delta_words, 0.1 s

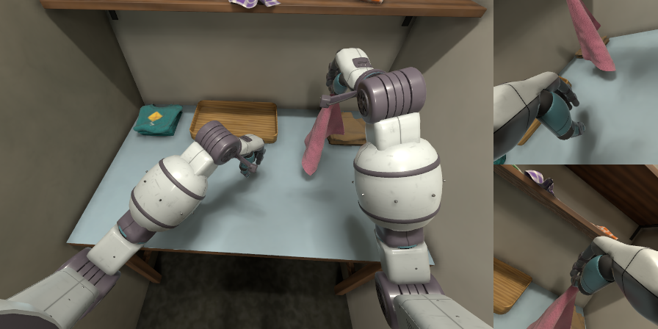R 241 342 561, 4 82 57, 5 -58 82, 0, tips 22 55 150, 30 68 152, 6 69 153. L 17 596 478, 4 100 6, -52 7 -85, 42, tips 21 -27 153, 30 -88 155, 6 -89 154. Base. Camera 1528, 0 78 63, 100 0 0

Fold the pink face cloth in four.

R right 0 tipaway 0t501510496i499493497m501496498 L close 1t500500500i500501499 B500500500
